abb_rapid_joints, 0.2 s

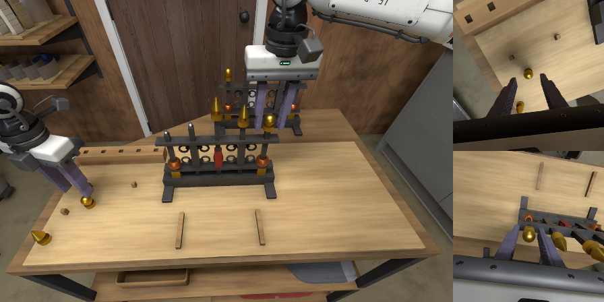R joints 106 24 -96 78 -76 94 -126, 526 -123 227, 0 0 -100, 1 100 0, 42. L joints 99 62 -107 98 -87 80 19, 464 354 92, 0 0 -100, -27 -96 0, 53. Torso joints 360. Base. Head -3 46. Camera 150 -4 530, 69 -4 -72, -5 -100 0
T_ROB_R: MoveAbsJ [105.7,24.3,-96.0,77.7,-76.3,93.6,-126.4], vmax, fine, tool0;
T_ROB_R: g_MoveTo 41.7;
T_ROB_L: MoveAbsJ [98.6,62.2,-107.3,97.9,-87.3,79.9,19.2], vmax, fine, tool0;
T_ROB_L: g_MoveTo 52.7;
Set_torso [360.1];
Set_base [0.0,0.0,0.0];
Set_head [-3.0,45.9];

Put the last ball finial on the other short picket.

T_ROB_R: MoveAbsJ [105.8,24.3,-95.9,77.7,-76.2,93.6,-126.4], vmax, fine, tool0;
T_ROB_L: MoveAbsJ [95.4,61.4,-108.1,96.9,-89.0,76.5,19.2], vmax, fine, tool0;
Set_base [-0.2,0.0,0.0];
Set_head [-2.9,45.9];
